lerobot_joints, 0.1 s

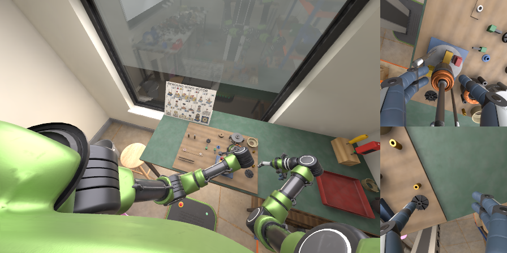R joints 33 6 98 39 -111 85, 454 -387 109, -1 -3 -100, -26 -96 3, 108, tips 0 -63 145, 12 62 146, -12 62 146. L joints -52 14 92 -35 -89 -119, 436 -127 140, -2 1 -100, 97 26 -2, 57, tips 0 38 145, 12 -36 146, -12 -36 146. Torso joints 767. Base. Camera 102 19 912, 54 17 -82, 29 -96 0
{"right_j1.pos": 32.5, "right_j2.pos": 6.4, "right_j3.pos": 97.5, "right_j4.pos": 39.5, "right_j5.pos": -111.3, "right_j6.pos": 85.0, "right_grip.pos": 85, "right_thumb_x.pos": 0.0, "right_thumb_y.pos": -62.9, "right_thumb_z.pos": 145.2, "right_index_x.pos": 11.5, "right_index_y.pos": 61.9, "right_index_z.pos": 146.4, "right_middle_x.pos": -11.5, "right_middle_y.pos": 61.9, "right_middle_z.pos": 146.5, "left_j1.pos": -51.5, "left_j2.pos": 14.1, "left_j3.pos": 92.4, "left_j4.pos": -35.5, "left_j5.pos": -89.2, "left_j6.pos": -118.7, "left_grip.pos": 45, "left_thumb_x.pos": 0.0, "left_thumb_y.pos": 37.9, "left_thumb_z.pos": 145.0, "left_index_x.pos": 11.5, "left_index_y.pos": -36.3, "left_index_z.pos": 146.4, "left_middle_x.pos": -11.5, "left_middle_y.pos": -36.3, "left_middle_z.pos": 146.4, "t1.pos": 766.9, "forward.pos": 0.0, "left.pos": 0.0, "turn_left.pos": 0.0}

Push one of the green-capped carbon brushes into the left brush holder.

{"right_j1.pos": 32.5, "right_j2.pos": 6.4, "right_j3.pos": 97.5, "right_j4.pos": 39.5, "right_j5.pos": -111.3, "right_j6.pos": 85.0, "right_grip.pos": 86, "right_thumb_x.pos": 0.0, "right_thumb_y.pos": -63.2, "right_thumb_z.pos": 145.6, "right_index_x.pos": 11.5, "right_index_y.pos": 61.9, "right_index_z.pos": 146.7, "right_middle_x.pos": -11.5, "right_middle_y.pos": 61.9, "right_middle_z.pos": 146.7, "left_j1.pos": -51.6, "left_j2.pos": 14.2, "left_j3.pos": 92.8, "left_j4.pos": -35.5, "left_j5.pos": -89.6, "left_j6.pos": -119.0, "left_grip.pos": 46, "left_thumb_x.pos": 0.0, "left_thumb_y.pos": 38.2, "left_thumb_z.pos": 145.1, "left_index_x.pos": 11.5, "left_index_y.pos": -36.6, "left_index_z.pos": 146.4, "left_middle_x.pos": -11.5, "left_middle_y.pos": -36.6, "left_middle_z.pos": 146.5, "t1.pos": 766.9, "forward.pos": 0.0, "left.pos": 0.1, "turn_left.pos": 0.0}
